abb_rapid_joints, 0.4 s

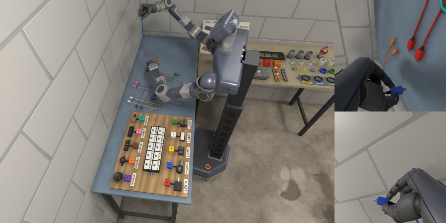R joints 41 85 -38 63 114 -61 23, 625 -164 564, 3 96 -29, 93 8 35, 1, tips 15 36 124, 16 60 125, 7 45 62, -10 43 56, -22 42 51. L joints -9 63 -75 44 72 -23 -75, 636 -199 78, 73 -15 -67, 21 98 0, 2, tips 15 -33 124, 16 -56 125, 7 -44 68, -10 -40 60, -21 -40 55. Torso joints 648. Base. Camera 27 1075 1289, 20 -58 -79, -95 -32 0
T_ROB_R: MoveAbsJ [40.6,85.3,-38.4,62.5,113.7,-60.6,22.7], vmax, fine, tool0;
T_ROB_R: g_MoveTo 0.8;
T_ROB_R: Set_thumb [14.6,36.4,124.4];
T_ROB_R: Set_index [15.6,59.6,125.3];
T_ROB_R: Set_middle [6.8,44.9,62.4];
T_ROB_R: Set_ring [-10.4,43.1,55.6];
T_ROB_R: Set_little [-22.0,41.7,50.8];
T_ROB_L: MoveAbsJ [-9.0,63.3,-75.2,44.2,72.0,-23.3,-74.5], vmax, fine, tool0;
T_ROB_L: g_MoveTo 2.0;
T_ROB_L: Set_thumb [15.2,-32.9,123.9];
T_ROB_L: Set_index [16.0,-56.2,125.3];
T_ROB_L: Set_middle [6.5,-43.6,68.2];
T_ROB_L: Set_ring [-9.6,-40.0,60.4];
T_ROB_L: Set_little [-21.1,-39.7,54.7];
Set_torso [648.1];
Set_base [0.0,0.0,0.0];

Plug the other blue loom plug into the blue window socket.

T_ROB_R: MoveAbsJ [39.5,82.6,-37.4,63.0,114.0,-65.8,9.3], vmax, fine, tool0;
T_ROB_R: g_MoveTo 0.0;
T_ROB_R: Set_thumb [16.3,54.3,117.6];
T_ROB_R: Set_index [18.6,41.5,118.3];
T_ROB_R: Set_middle [6.8,44.9,63.2];
T_ROB_R: Set_ring [-10.2,42.6,55.6];
T_ROB_R: Set_little [-21.5,41.6,50.7];
T_ROB_L: MoveAbsJ [2.7,62.0,-79.5,63.3,56.1,-28.4,-56.6], vmax, fine, tool0;
T_ROB_L: g_MoveTo 0.0;
T_ROB_L: Set_thumb [17.2,-51.0,117.9];
T_ROB_L: Set_index [19.1,-38.7,118.2];
T_ROB_L: Set_middle [6.6,-43.7,64.1];
T_ROB_L: Set_ring [-9.6,-40.6,57.7];
T_ROB_L: Set_little [-21.3,-41.0,51.8];
